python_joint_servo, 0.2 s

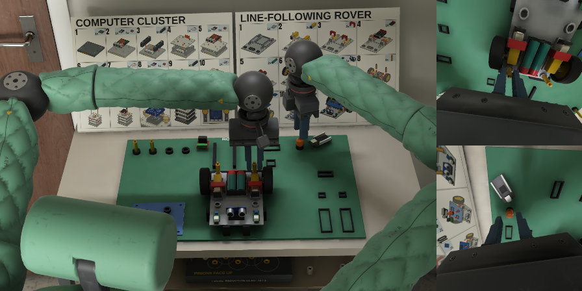R joints 106 40 -100 90 -79 89 -67, 861 -205 66, 0 0 -100, -90 -44 0, 30. L joints 105 18 -94 100 -77 88 -88, 707 -115 73, 0 0 -100, -20 98 0, 13. Torso joints 467. Camera -556 -355 1190, 75 19 -64, 21 -98 -4
right.servo_j([1.846, 0.691, -1.754, 1.573, -1.370, 1.555, -1.168])
right.gripper.move(0.030)
left.servo_j([1.830, 0.314, -1.648, 1.739, -1.339, 1.530, -1.530])
left.gripper.move(0.013)
torso.move(0.467)

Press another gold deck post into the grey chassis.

left.gripper.move(0.023)
